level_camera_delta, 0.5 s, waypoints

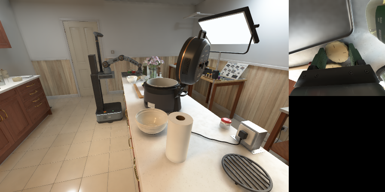R -85 529 2141, 0 100 0, 100 0 7, 62. Base. Camera 545, 0 40 92, 100 1 0

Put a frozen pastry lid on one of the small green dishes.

R499408501500500500496 B500500500
